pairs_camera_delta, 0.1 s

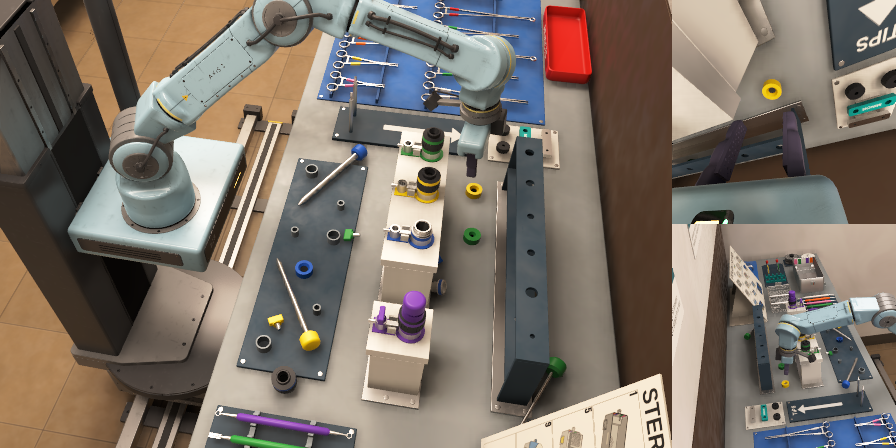R 258 -132 1182, 12 65 75, 35 -74 58, 45. Base. Camera 917, 0 -63 -77

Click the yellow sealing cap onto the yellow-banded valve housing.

position x=+4 y=+20 z=+23 rotation rx=-0.4 ry=-1.7 rz=-2.0 | base forward=+0 left=+0 turn_left=+0.0
